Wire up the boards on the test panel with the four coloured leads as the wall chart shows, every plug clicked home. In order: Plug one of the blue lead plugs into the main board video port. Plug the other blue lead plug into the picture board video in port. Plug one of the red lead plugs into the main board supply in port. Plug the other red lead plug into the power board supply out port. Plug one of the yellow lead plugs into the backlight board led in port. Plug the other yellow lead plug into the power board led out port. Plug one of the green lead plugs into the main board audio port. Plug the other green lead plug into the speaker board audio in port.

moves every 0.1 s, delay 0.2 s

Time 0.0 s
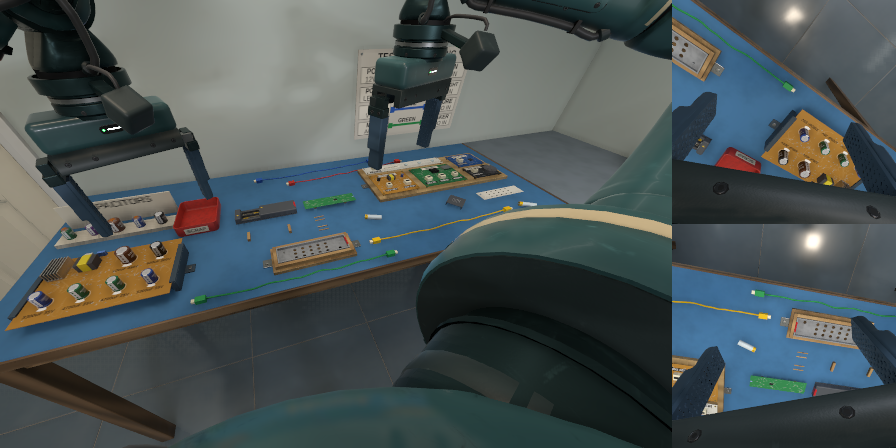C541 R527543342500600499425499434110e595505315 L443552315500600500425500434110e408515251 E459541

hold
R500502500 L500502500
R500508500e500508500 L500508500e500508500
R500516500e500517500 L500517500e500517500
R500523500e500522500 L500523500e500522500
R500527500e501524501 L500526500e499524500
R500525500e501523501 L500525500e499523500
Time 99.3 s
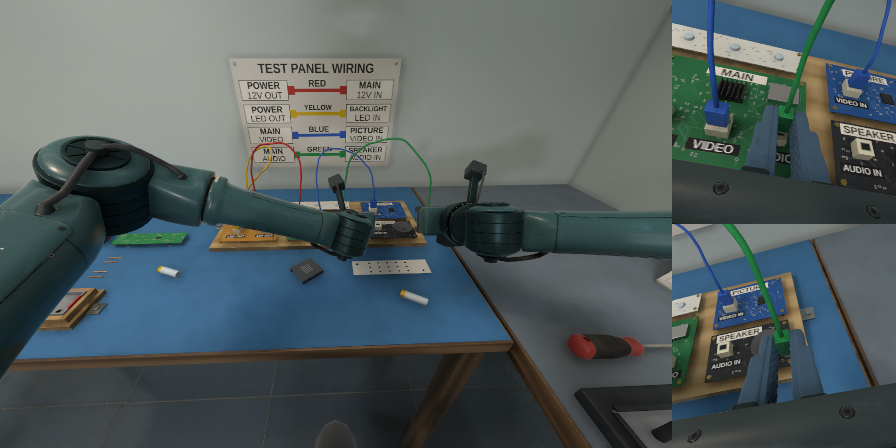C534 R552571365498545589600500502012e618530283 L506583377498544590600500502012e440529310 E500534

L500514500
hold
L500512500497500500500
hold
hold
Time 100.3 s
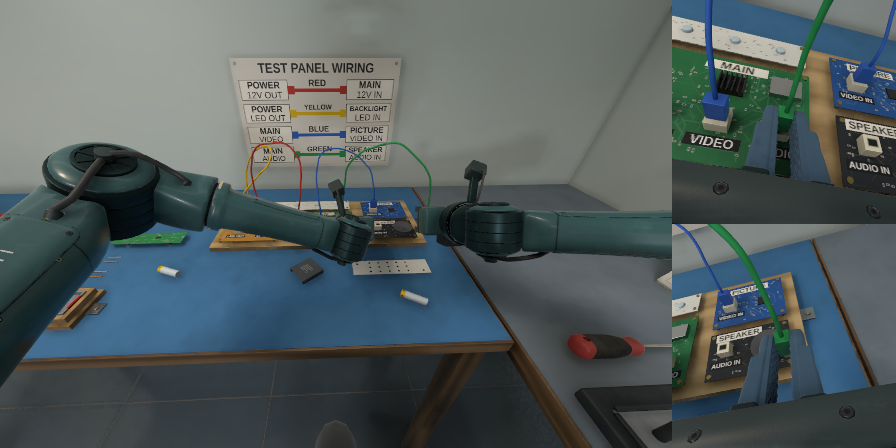C534 R552572365498546589600500502012e618530283 L506586377498544590600500503012e441531310 E500534

hold
hold
L500498500501500500514
hold
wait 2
L500500496
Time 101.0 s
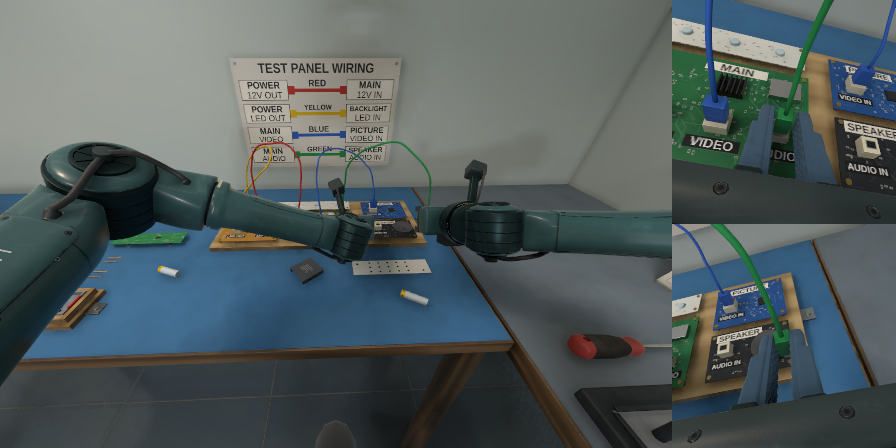C534 R552571365498545589600500502012e618530283 L506585377498544590600500503022e440531310 E500534

L500497490
R498500500 L498491483
R494502500e495496505 L494487476
R484505499 L484484475
R469508497 L469484481e468481491
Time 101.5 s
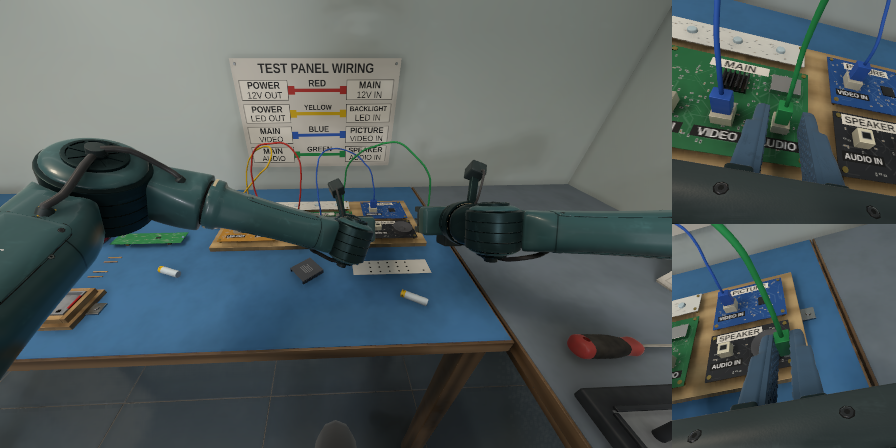C534 R552571365498545589600500502012e618530283 L506583373498544590600500502026e439529309 E500534

R458511497 L458485489
R454512497e463503532 L453487493
R459511497e467501526 L458489495
R470507497500499500500 L469492497
R483504498 L483495499
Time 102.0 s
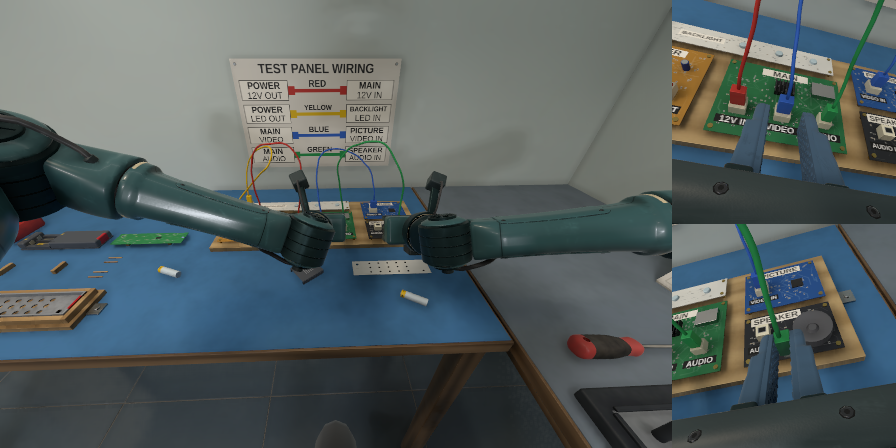C534 R535576364498546589600500502012e605530296 L488575364498544590600500502026e421521304 E500534

L493498500
R499501500
hold
hold
hold
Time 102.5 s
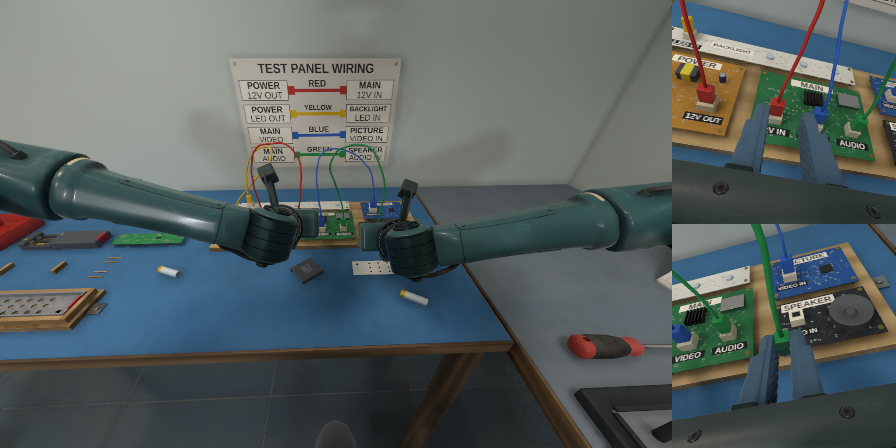C534 R526579363498546589600500503012e597531301 L479572363498544590600500502026e412520300 E500534

hold
hold
hold
hold
hold
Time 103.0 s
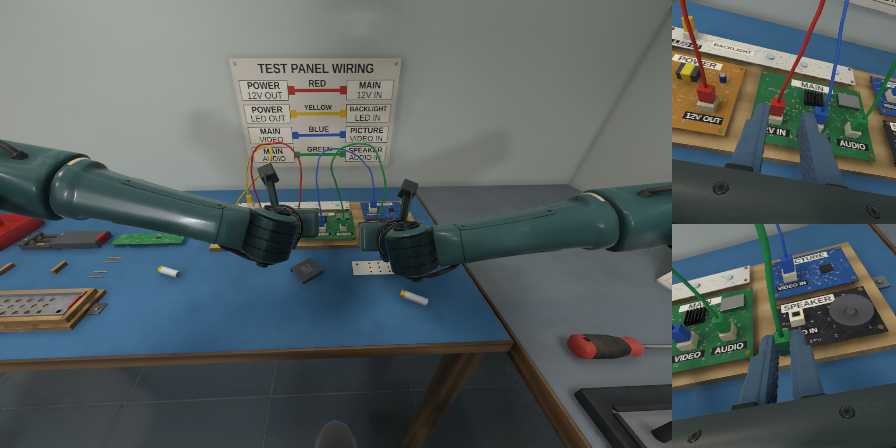C534 R526579363498546589600500503012e597531301 L479572363498544590600500503026e412520300 E500534

R502500511
R505500522501500500500
R506501528
R507501530e496500502
R505504524
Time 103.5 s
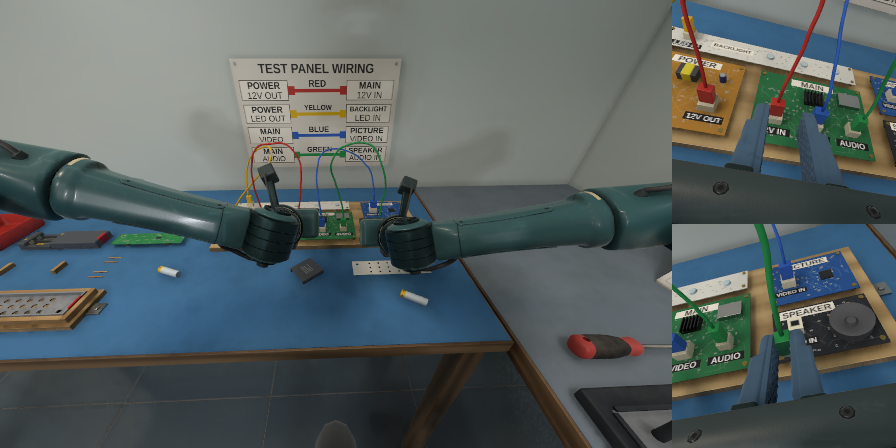C534 R527579368498545589600500503012e597532301 L480573363498544590600500503026e412520300 E500534

R502506515
R500507506
R500508501
R500510500
R500511500
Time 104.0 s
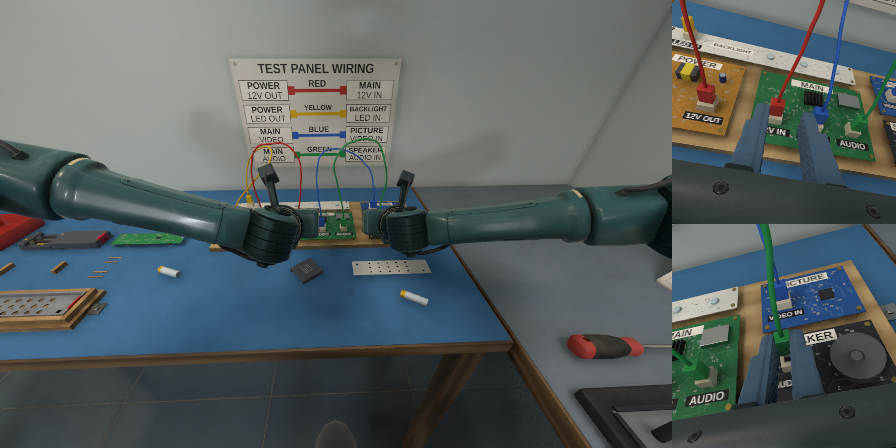C534 R529581379498545589600500503012e596533302 L480573363498544590600500503026e412520300 E500534

R500513500
R500515500
hold
hold
hold
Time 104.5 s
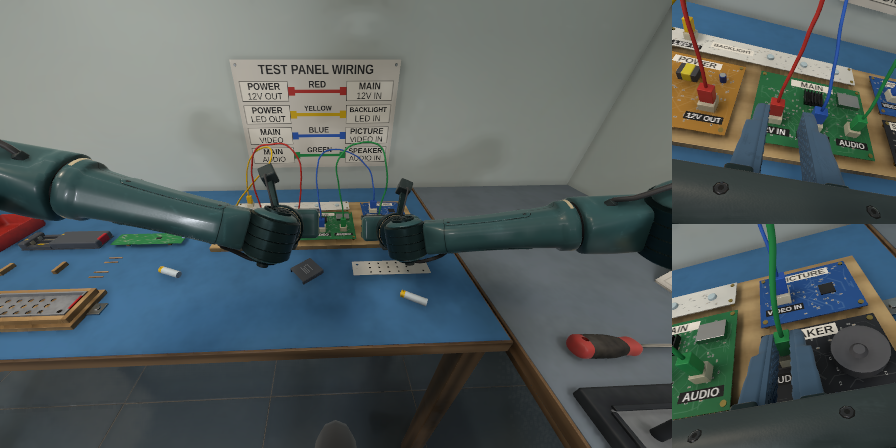C534 R529584379498543590600500503012e596536303 L480572363498544590600500503026e412520300 E500534

hold
hold
R500504500
R500499500
R500498500
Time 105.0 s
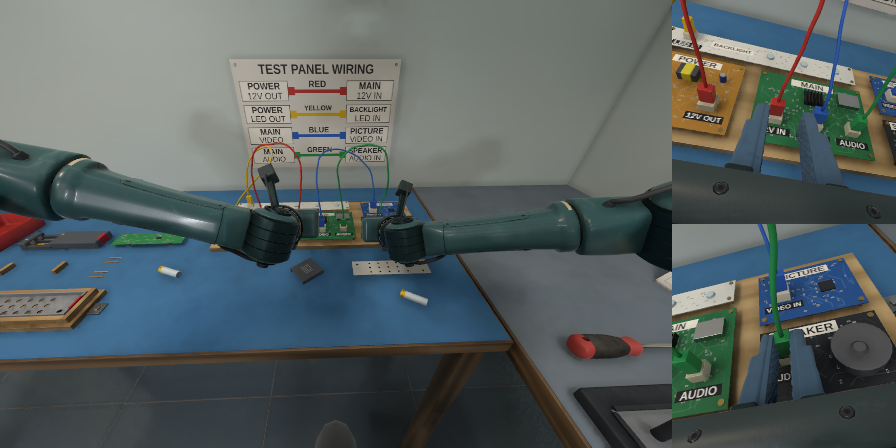C534 R529585379498543590600500502012e596536303 L480572363498544590600500503026e412520300 E500534

hold
hold
hold
hold
hold
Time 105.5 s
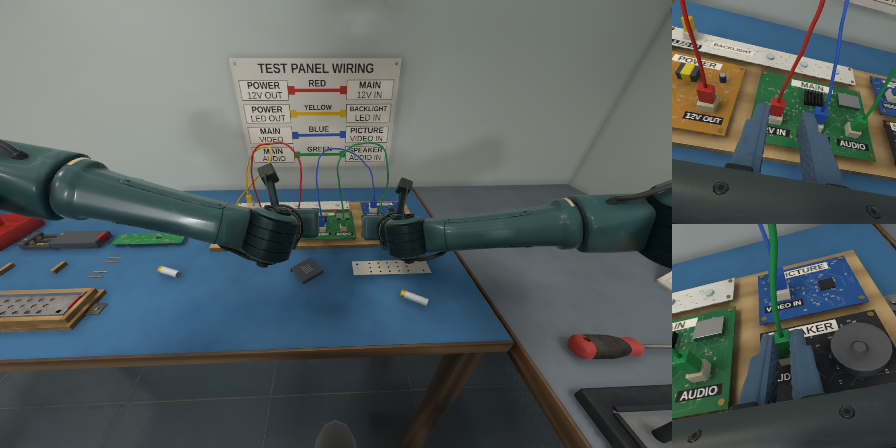C534 R529585379498545589600500503012e596536302 L480572363498544590600500503026e412520300 E500534

hold
R500498500501500500514
hold
hold
hold
R501500497
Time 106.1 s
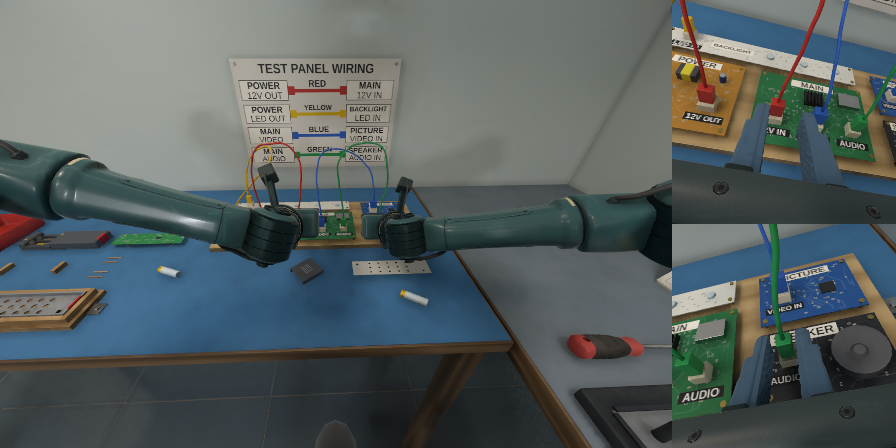C534 R529584379497544590600500503025e596536303 L479572363498544590600500503026e412520300 E500534

R501497492e502494498
R501492485 L499499499
R501487476499500500500 L498498498499501500500
R505483471497498498500 L494495494497502502500
R511479471495495495500 L487490488495505505500
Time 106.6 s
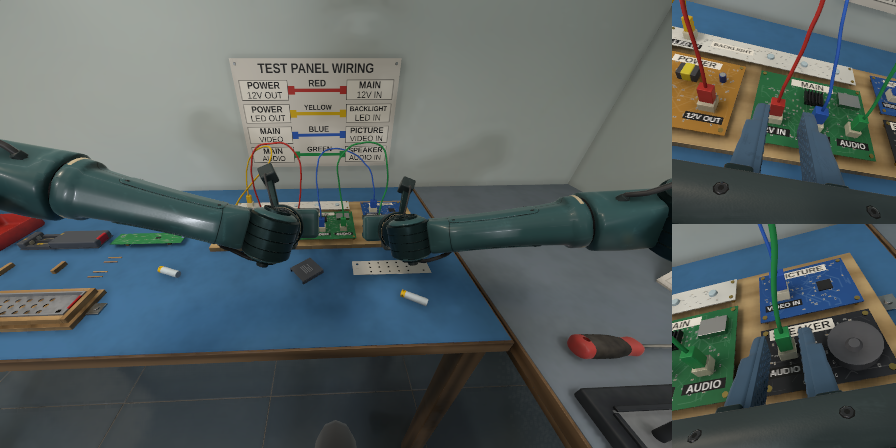C534 R529582375498544590600500503026e597533301 L479572363498544590600500503026e412520300 E500534

R515477472493493492500e522475478 L480484483493507507500e475481477
R518475473491492490500 L475481479491509509500e470478469
R521475475490491490500 L473480477490510510500
R521474475490490490500 L473479476489510510500
R521474475490490489500 L473478476489509509500
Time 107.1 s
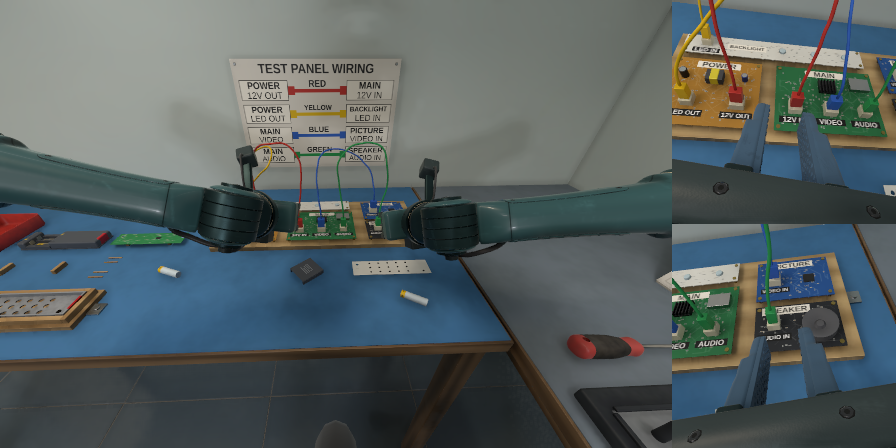C534 R535571360494554584599490513026e608523292 L471566356502553585599510492026e401512290 E500534

R521474475490490489500 L472478476490510509500
R522474475489490489500 L471479476490510510500
R522474475489491489500 L472479476490510511500
R522474475490491490500 L472479477490509510500
R521475476491491490500 L472479477490509510500e487502475
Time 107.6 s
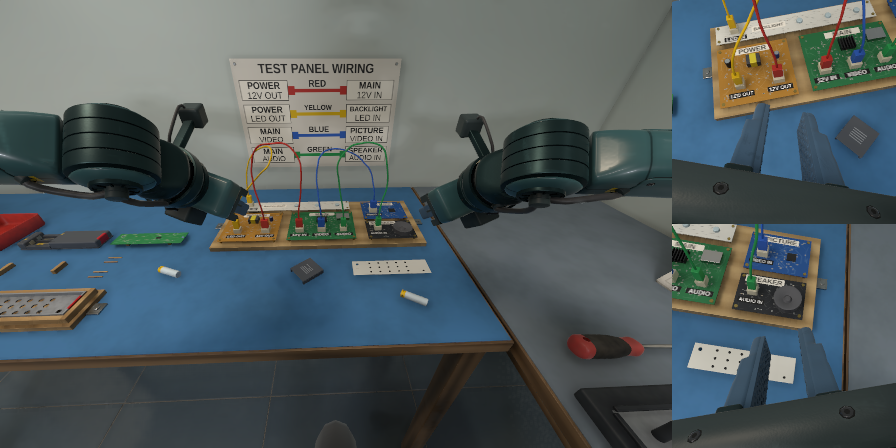C534 R547556345491570571590476535026e620515275 L456554342506569572592524470026e385509269 E500534

R517479480492492492500 L477483481491508508500e491501481
R513485486494495494500 L484488487493505506500
R507492493496498496500 L490494493496502504500
R503497498498499498500
hold
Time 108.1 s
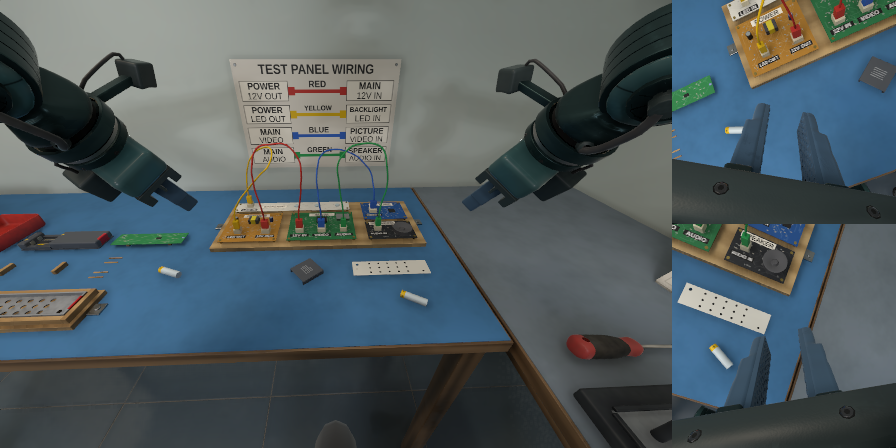C534 R556545334493581559579469552026e624514265 L443545331504581559582531452026e379511258 E500534

hold
hold
hold
L500500500
hold
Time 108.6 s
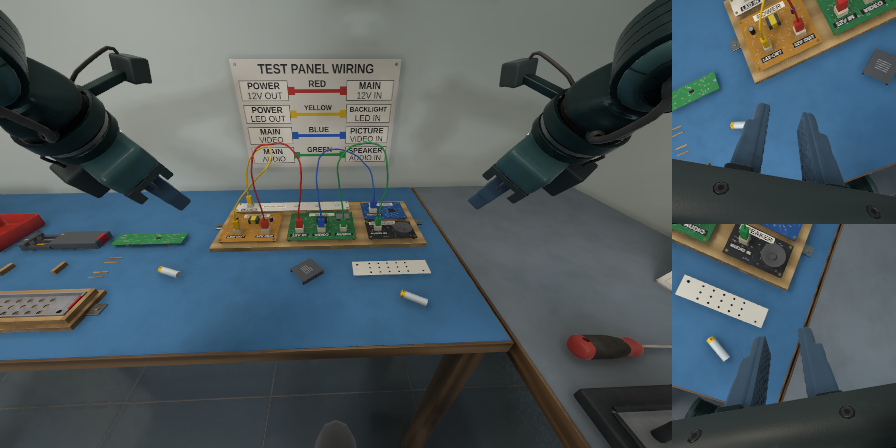C534 R557544333494582557578468553026e624513265 L442544330503581558581532451026e379511257 E500534

hold
hold
hold
hold
hold
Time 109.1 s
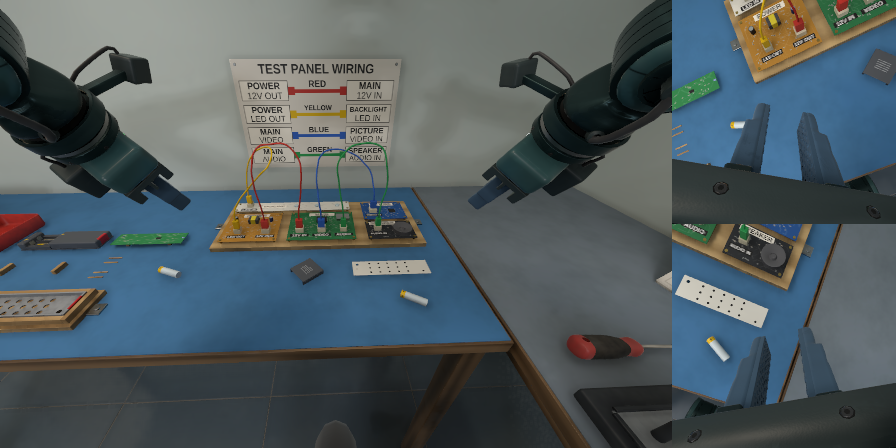C534 R557544333494582557578468553026e624513265 L442544330503582558581532451026e379511257 E500534

done
